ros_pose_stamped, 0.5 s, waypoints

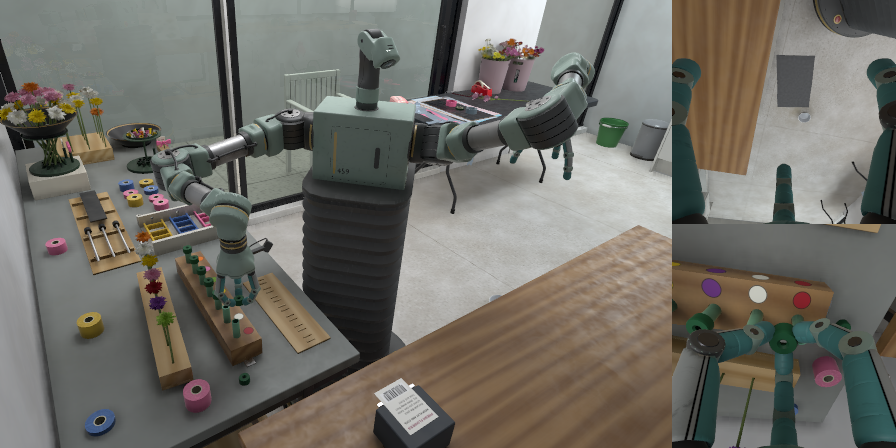R 495 -216 143, 0 1 -100, 92 40 1, 19, tips 0 -18 145, 14 9 145, -15 9 145. L 48 503 406, 0 0 -100, 0 -100 0, 142, tips 0 82 147, 71 -41 147, -71 -41 147. Base. Camera 1271 154 858, -85 -15 -51, -20 98 4
right_pose: {position: {x: 0.4951, y: -0.2164, z: 0.1431}, orientation: {x: -0.548, y: -0.837, z: -0.003, w: 0.000}}
right_gripper: {position: 0.0186}
right_thumb: {thumb_x: 0.0000, thumb_y: -0.0177, thumb_z: 0.1454}
right_index: {index_x: 0.0145, index_y: 0.0088, index_z: 0.1453}
right_middle: {middle_x: -0.0150, middle_y: 0.0086, middle_z: 0.1453}
left_pose: {position: {x: 0.0475, y: 0.5030, z: 0.4058}, orientation: {x: 1.000, y: 0.000, z: -0.001, w: 0.001}}
left_gripper: {position: 0.1421}
left_thumb: {thumb_x: 0.0000, thumb_y: 0.0820, thumb_z: 0.1466}
left_index: {index_x: 0.0711, index_y: -0.0410, index_z: 0.1465}
left_middle: {middle_x: -0.0711, middle_y: -0.0410, middle_z: 0.1465}
base: {forward: 0.0000, left: 0.0000, turn_left: 0.000}

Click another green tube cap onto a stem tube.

right_pose: {position: {x: 0.4863, y: -0.2586, z: 0.1494}, orientation: {x: -0.536, y: -0.845, z: 0.002, w: 0.001}}
right_gripper: {position: 0.0036}
right_thumb: {thumb_x: 0.0000, thumb_y: -0.0006, thumb_z: 0.1374}
right_index: {index_x: -0.0055, index_y: -0.0042, index_z: 0.1333}
right_middle: {middle_x: 0.0030, middle_y: -0.0024, middle_z: 0.1343}
left_pose: {position: {x: 0.0475, y: 0.5028, z: 0.4055}, orientation: {x: 1.000, y: 0.000, z: -0.001, w: 0.000}}
base: {forward: -0.0001, left: 0.0001, turn_left: 0.000}
